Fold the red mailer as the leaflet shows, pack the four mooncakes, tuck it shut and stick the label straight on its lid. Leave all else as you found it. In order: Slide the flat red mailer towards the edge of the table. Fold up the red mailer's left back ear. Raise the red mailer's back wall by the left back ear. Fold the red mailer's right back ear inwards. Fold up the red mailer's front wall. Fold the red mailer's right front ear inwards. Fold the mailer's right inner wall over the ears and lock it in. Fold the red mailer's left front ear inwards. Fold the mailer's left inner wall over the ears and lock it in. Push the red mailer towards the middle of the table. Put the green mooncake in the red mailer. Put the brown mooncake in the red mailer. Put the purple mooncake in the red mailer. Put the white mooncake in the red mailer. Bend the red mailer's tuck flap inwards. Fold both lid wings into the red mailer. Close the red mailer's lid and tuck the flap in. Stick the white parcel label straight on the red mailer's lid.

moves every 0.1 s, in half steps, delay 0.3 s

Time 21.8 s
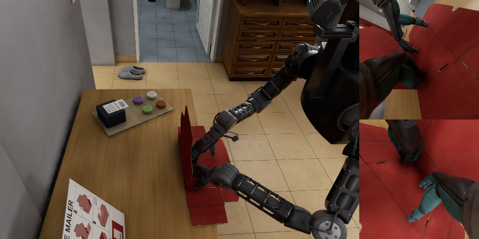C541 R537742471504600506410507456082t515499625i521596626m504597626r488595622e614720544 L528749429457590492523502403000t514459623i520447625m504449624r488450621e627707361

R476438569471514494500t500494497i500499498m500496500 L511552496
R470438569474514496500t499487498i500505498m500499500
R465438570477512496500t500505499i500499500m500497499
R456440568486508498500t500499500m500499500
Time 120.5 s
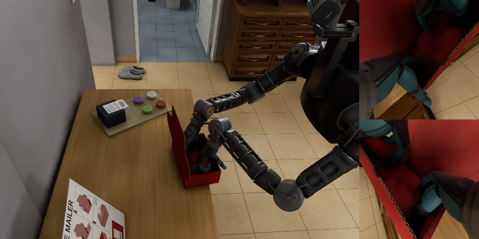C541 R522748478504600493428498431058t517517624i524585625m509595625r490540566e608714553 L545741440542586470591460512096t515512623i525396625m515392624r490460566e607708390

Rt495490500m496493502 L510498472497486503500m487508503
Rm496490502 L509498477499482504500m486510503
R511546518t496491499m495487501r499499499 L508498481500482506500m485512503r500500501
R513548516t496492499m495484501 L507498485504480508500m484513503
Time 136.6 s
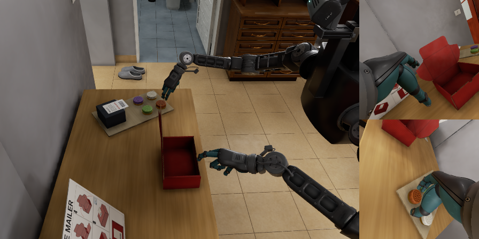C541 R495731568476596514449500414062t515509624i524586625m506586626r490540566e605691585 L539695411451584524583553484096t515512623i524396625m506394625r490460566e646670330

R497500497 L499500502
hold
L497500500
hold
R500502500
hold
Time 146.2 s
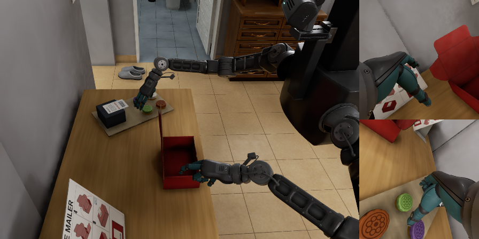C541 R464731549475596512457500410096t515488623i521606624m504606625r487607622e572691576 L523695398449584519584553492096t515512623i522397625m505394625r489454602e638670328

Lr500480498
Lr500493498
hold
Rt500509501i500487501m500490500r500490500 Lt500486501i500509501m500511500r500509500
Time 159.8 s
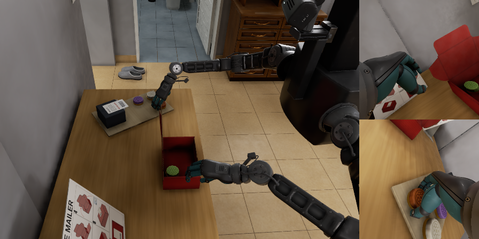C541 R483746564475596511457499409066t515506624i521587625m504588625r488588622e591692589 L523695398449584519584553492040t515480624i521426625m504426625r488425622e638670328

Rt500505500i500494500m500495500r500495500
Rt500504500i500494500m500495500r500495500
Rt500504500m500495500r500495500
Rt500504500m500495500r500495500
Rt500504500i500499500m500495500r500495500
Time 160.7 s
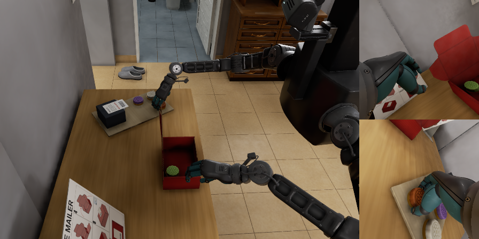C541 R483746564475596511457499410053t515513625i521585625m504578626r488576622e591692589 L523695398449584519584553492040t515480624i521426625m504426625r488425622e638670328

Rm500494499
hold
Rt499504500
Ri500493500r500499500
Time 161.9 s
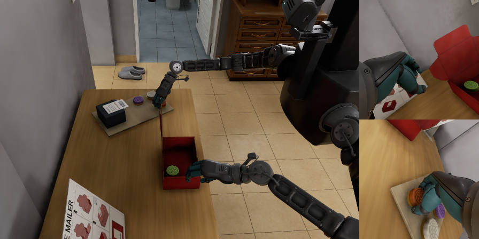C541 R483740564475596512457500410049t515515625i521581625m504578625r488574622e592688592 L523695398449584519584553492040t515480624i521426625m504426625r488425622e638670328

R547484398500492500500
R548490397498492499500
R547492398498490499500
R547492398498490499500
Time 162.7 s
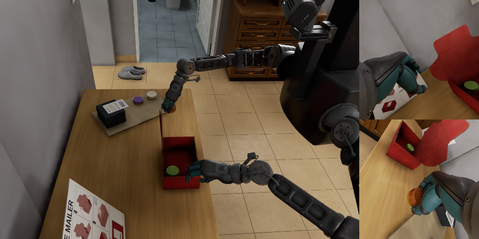C541 R501725525474596509468501405048t515516624i521581625m504578625r488573622e593689592 L523695398449584519584553492040t515480624i521426625m504426625r488425622e638670328

R534496395498484499500
R528498393498484499500
R511500391500486500500
R491500390499488502500
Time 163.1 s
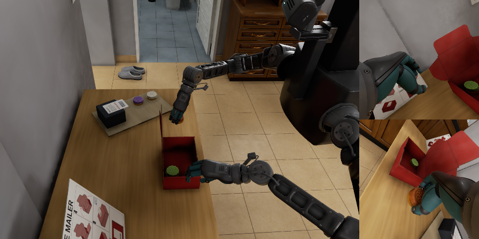C541 R509724502473596506478500403048t515516624i521581625m504578625r488573622e587695585 L523695398449584519584553492040t515480624i521426625m504426625r488425622e638670328

R474502391499490502500
R469512398500490500500
R471540420500492500500
R476572445
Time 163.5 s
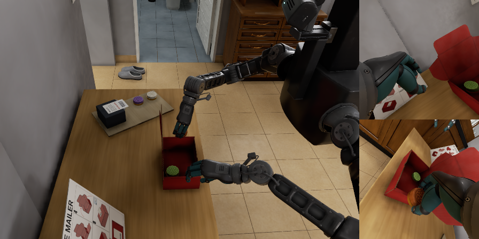C541 R509724482473596504486500401048t515516624i521581625m504578625r488573622e576702568 L523695398449584519584553492040t515480624i521426625m504426625r488425622e638670328

R481598473499498502500
R485600493
R492570504
R497532503
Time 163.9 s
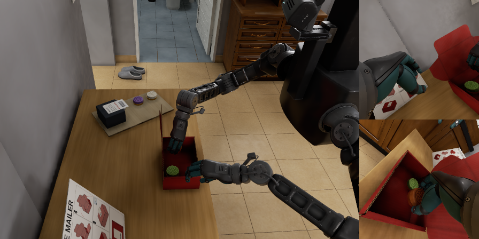C541 R503734466473596503491500400048t515516624i521581625m504578625r488573622e572707556 L523695398449584519584553492040t515480624i521426625m504426625r488425622e638670328

R500514500
R500512500
R502508501
hold
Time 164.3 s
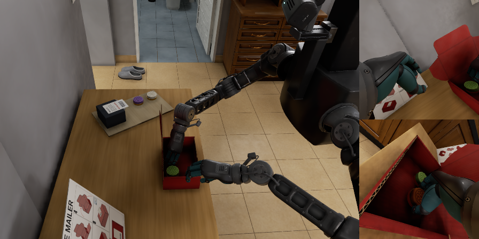C541 R501747466472596502491500400048t515516624i521581625m504578625r488573622e574709555 L523695398449584519584553492040t515480624i521426625m504426625r488425622e638670328

hold
R500500500500500500500
hold
hold
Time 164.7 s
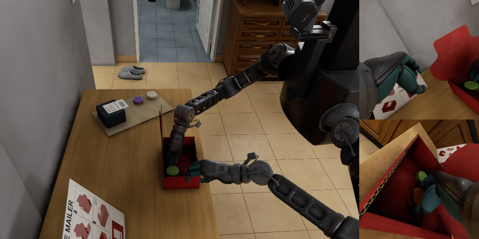C541 R501748465472596501491499400048t515516624i521580625m504578625r488573622e575709555 L523695398449584519584553492040t515480624i521426625m504426625r488425622e638670328

hold
Rt500505500i500498500
Rt500502500i500499500m500499500
Rt500499500i500501500m500501500r500501500
Rt500497500i500503500m500503500r500503500
Rt500495500i500505500m500505500r500506500
Rt500491500i500509500m500509500r500513500
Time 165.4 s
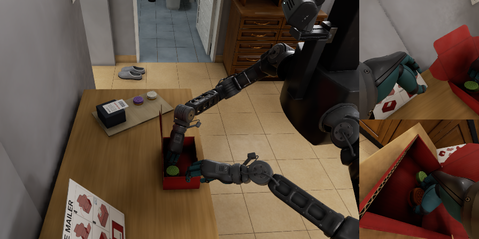C541 R501748465472596501491499400049t515515624i521581625m503578625r488573622e574709555 L523695398449584519584553492040t515480624i521426625m504426625r488425622e638670328

Rt500494500i500509500m500507500
Ri500508500
hold
Ri501500500
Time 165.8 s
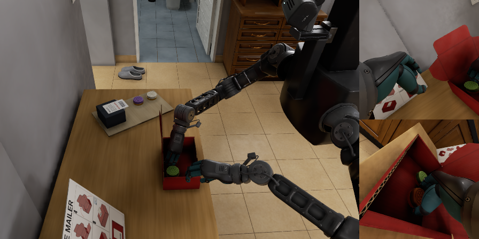C541 R501748465472596502491499400066t515507624i521589625m503587625r488585622e574709555 L523695398449584519584553492040t515480624i521426625m504426625r488425622e638670328

R501494498i500498500
R507456501501500498500i500497500
R513410506i500497500
R518392525501502498500i500497500
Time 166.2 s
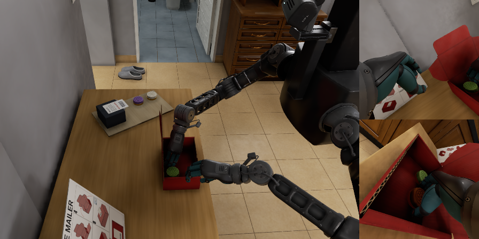C541 R501747465472596502491499400068t515506624i521591625m503588625r488587622e574709555 L523695398449584519584553492040t515480624i521426625m504426625r488425622e638670328

R524402549500504500500
R531438581500508500500
R534474608501510498500
R526494621501512498500
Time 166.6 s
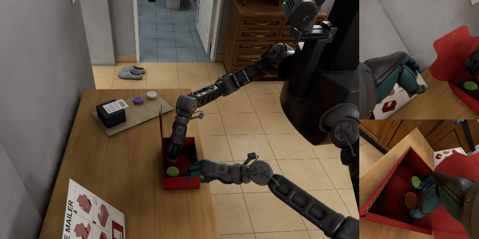C541 R504730469472596502490500401066t515506624i521588625m503588625r488587622e573704561 L523695398449584519584553492040t515480624i521426625m504426625r488425622e638670328

R510498624501514498500
R486500622500514500500
R466502618500516500500e542460556
R447506612501518498500
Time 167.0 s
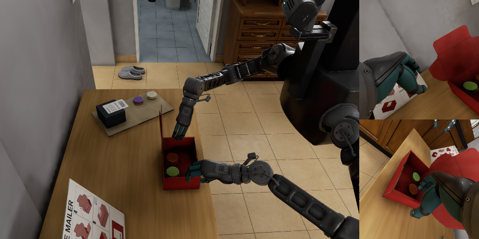C541 R510724492473596505482500402066t515506624i521588625m503588625r488587622e584697581 L523695398449584519584553492040t515480624i521426625m504426625r488425622e638670328

R434510606501520498500
R420510597500522500500
R412510591502524501500
R409512586502524501500
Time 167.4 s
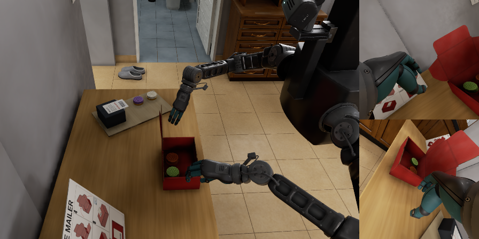C541 R502724517474596508470500405066t515506624i521588625m503588625r488587622e590689591 L523695398449584519584553492040t515480624i521426625m504426625r488425622e638670328

R409514586502524501500
R408512587502524501500
R408512587502524501500
R408512587502524501500
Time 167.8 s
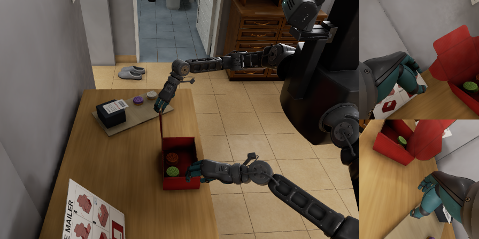C541 R482727539476596513452500412066t515506624i521588625m503588625r488587622e585689588 L523695398449584519584553492040t515480624i521426625m504426625r488425622e638670328

R408512587502526501500
R408512587502526501500
R410510584502522501500
R442506553503514500500
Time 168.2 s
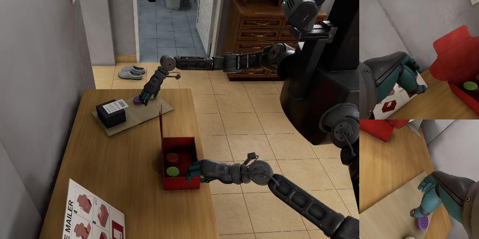C541 R465729556478596516439500421066t515506624i521588625m503588625r488587622e574689581 L523695398449584519584553492040t515480624i521426625m504426625r488425622e638670328

R477502517
R499502502
R501502498502500501500
R500502500
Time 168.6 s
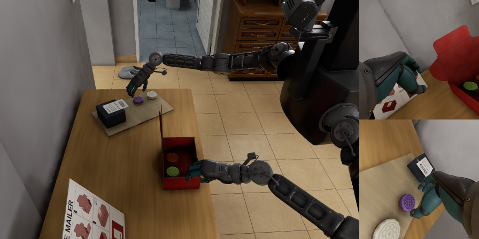C541 R450731570481596519429500430066t515506624i521588625m503588625r488587622e564685573 L523695398449584519584553492040t515480624i521426625m504426625r488425622e638670328

R496520502
R493542505
R496556502
R499556502
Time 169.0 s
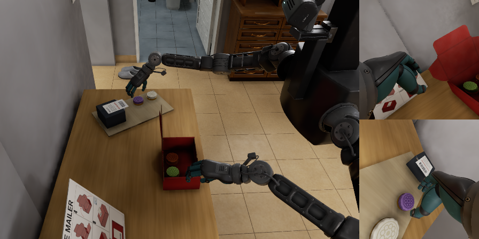C541 R450732570481596520429500430066t515506624i521588625m503588625r488587622e564685572 L523695398449584519584553492040t515480624i521426625m504426625r488425622e638670328

R499548502
R499534502
R500518500
hold
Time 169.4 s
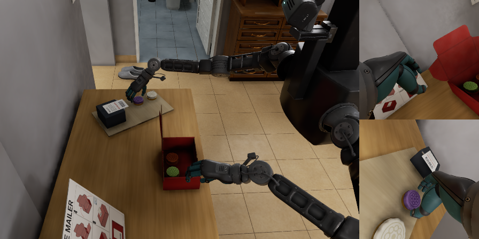C541 R449743571481596519429500430066t515506624i521588625m503588625r488587622e561687568 L523695398449584519584553492040t515480624i521426625m504426625r488425622e638670328

hold
hold
R502506501t500505500i500495500m501495500r500495500
hold
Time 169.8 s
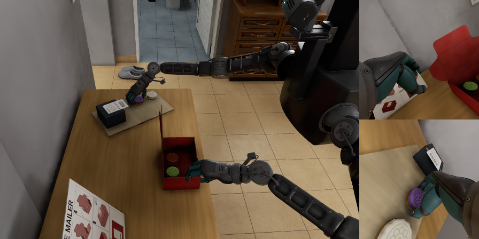C541 R449746571480596519429499430066t515506624i521587625m503588625r488587622e561687567 L523695398449584519584553492040t515480624i521426625m504426625r488425622e638670328

Ri500495500m500495500r500495500
Rt500499500i500494500m500495500r500495500
Rm500495500r500495500
Rm500495500r500495500
Rm500495500r500495500
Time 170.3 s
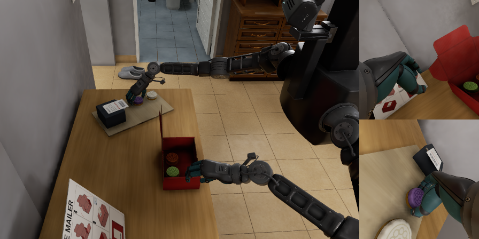C541 R449746570480596519429499430058t515510624i521585625m504582625r488582622e561687567 L523695398449584519584553492040t515480624i521426625m504426625r488425622e638670328

Ri500495500m500495500r500495500
Rm500495500r500495500
Ri500499500m500495500r500495500
Rm500494500r500495500
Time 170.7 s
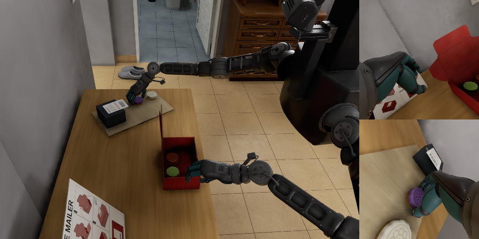C541 R449746570480596519429499430056t515508624i521584625m504576625r488576622e561687567 L523695398449584519584553492040t515480624i521426625m504426625r488425622e638670328

Rm500494500r500495500
Rt500504500i500497500m500499499r500502500
Rt501510500i500494500
hold
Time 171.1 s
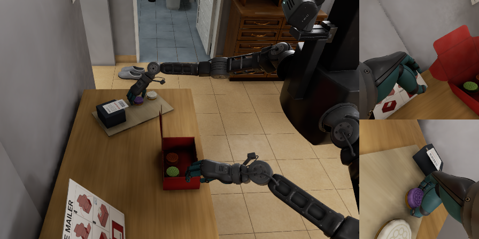C541 R449746571480596519429499430055t515508624i521585625m504570626r488569622e561687567 L523695398449584519584553492040t515480624i521426625m504426625r488425622e638670328

Ri500493500m500497499r499500500
Rt500506500i500493500m500493499r500498500
Rt499506499m500492498
Rr500498500
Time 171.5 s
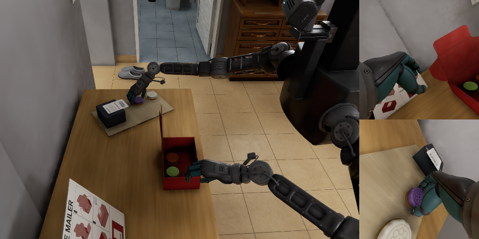C541 R449746570480596519429499430050t516512625i521583625m504573626r488572622e561687567 L523695398449584519584553492040t515480624i521426625m504426625r488425622e638670328

hold
R505496504
R505472504
R505440497
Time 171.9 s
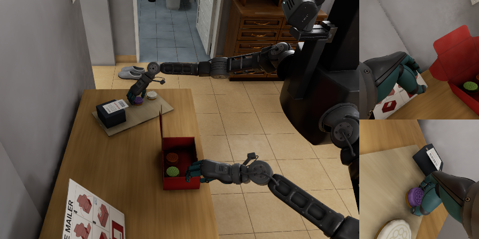C541 R449746570480596519429499430049t515512624i520581625m504571625r487569622e561687567 L523695398449584519584553492040t515480624i521426625m504426625r488425622e638670328

R512410486500496500500
R530412468500492500500
R558444444500486500500
R580478424498480499500
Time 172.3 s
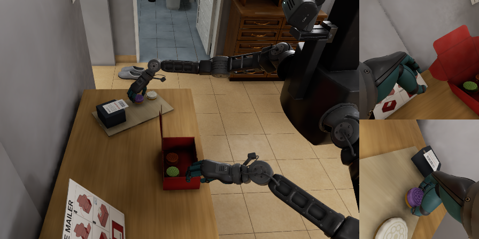C541 R451735570480596519430500429047t515512624i521578625m504571625r487569622e564686572 L523695398449584519584553492040t515480624i521426625m504426625r488425622e638670328

R588494415498478499500
R585494415498478499500e554506541
R584494416498476499500t498506500i500499500m501494499
R584494419498476499500
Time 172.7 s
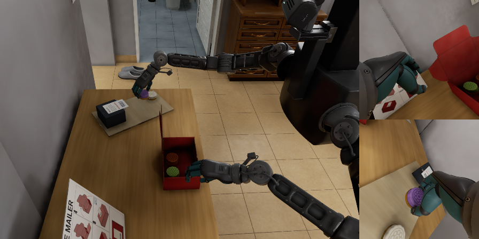C541 R463727558478596518438500422046t515512624i521578625m504571625r487569622e576689582 L523695398449584519584553492040t515480624i521426625m504426625r488425622e638670328

R585494418498478499500
R585494418498478499500
R583494418498478499500
R581494417498478499500
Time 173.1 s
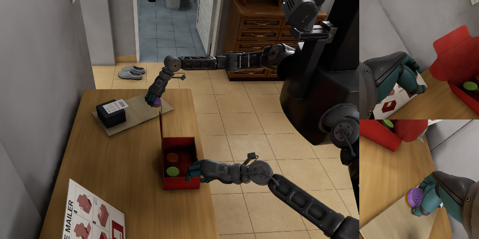C541 R481726540476596514452500412047t514512624i521577625m504570626r487569622e586689588 L523695398449584519584553492040t515480624i521426625m504426625r488425622e638670328

R577494413498478499500
R569494406498480499500
R557496399498482499500
R545496394497482500500
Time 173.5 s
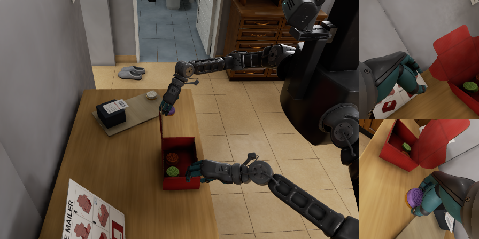C541 R498724522474596510466501406047t514512624i521577625m504570626r487569622e590690590 L523695398449584519584553492040t515480624i521426625m504426625r488425622e638670328

R536496389497484500500
R530498387500488500500
R523498386500490500500
R517500384500492500500t501507499
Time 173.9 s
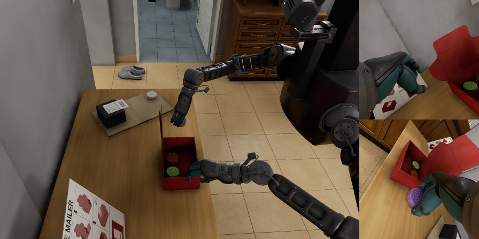C541 R510724500473596506479500402047t514512624i521577625m504570626r487569622e585696583 L523695398449584519584553492040t515480624i521426625m504426625r488425622e638670328

R515500384500494500500
R515500384498494499500
R515502384497494500500
R514518394499494502500
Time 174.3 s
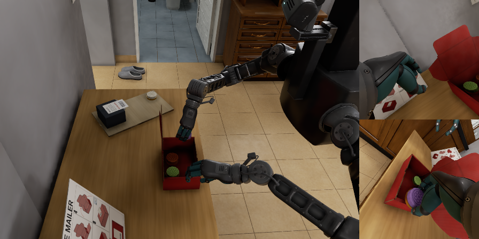C541 R514724475473596504486500401046t515512624i521577625m504570626r487569622e575704565 L523695398449584519584553492040t515480624i521426625m504426625r488425622e638670328

R511548415500494500500
R508578444
R505602475
R504596495
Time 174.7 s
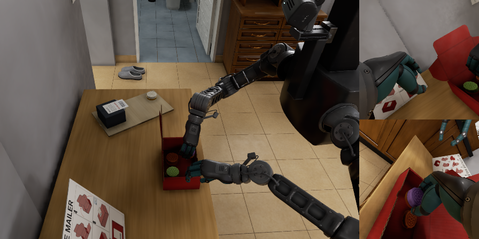C541 R517728449473596503491500400046t515512624i521577625m504570626r487569622e570708548 L523695398449584519584553492040t515480624i521426625m504426625r488425622e638670328

R502558504
R499524502
R497514500
R500510500
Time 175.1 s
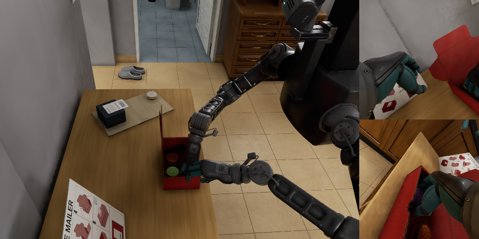C541 R518746446473596503491500400046t515512624i521577625m504570626r487569622e575712546 L523695398449584519584553492040t515480624i521426625m504426625r488425622e638670328

R502506501
Rt499507500
hold
hold
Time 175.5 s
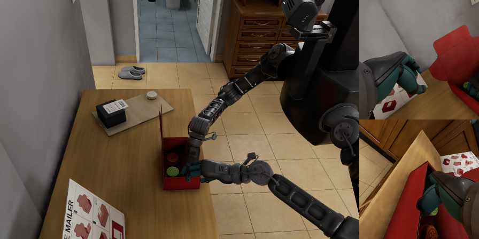C541 R518748446473596502491499400046t515512624i520577625m504570626r487569622e575713546 L523695398449584519584553492040t515480624i521426625m504426625r488425622e638670328

R500500500500500500500
hold
hold
hold
R500500500
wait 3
Rt499505500m500496499
Rt500502500m500498500
Rt500499500i500501500m500501500r500501500
Rt500497500i500504500m500503500r500504500
Rt500495500i500506500m500505500r500506500
Rt500490499i500509500m500516499r500514500
Rt500493500m500515499r500514500
